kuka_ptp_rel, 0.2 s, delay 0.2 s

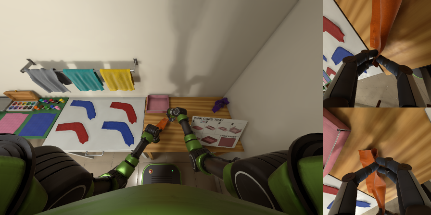R joints -11 9 74 31 -49 133, 561 -79 104, 4 5 -100, -71 -70 -6, 0, tips 0 -5 141, 12 6 144, -12 6 144. L joints -29 -8 94 12 -89 74, 390 92 96, 33 33 -89, -63 -62 -47, 0, tips 0 5 141, 12 -6 144, -12 -6 144. Torso joints 807. Base. Head 0 57. Camera 103 0 1019, 54 0 -84, 0 -100 0

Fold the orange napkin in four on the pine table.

R: PTP_REL {A1 1.17, A2 -1.52, A3 -0.22, A4 2.07, A5 1.31, A6 -3.10}
L: PTP_REL {A1 -2.79, A2 0.22, A3 -2.05, A4 -0.38, A5 2.18, A6 2.55}
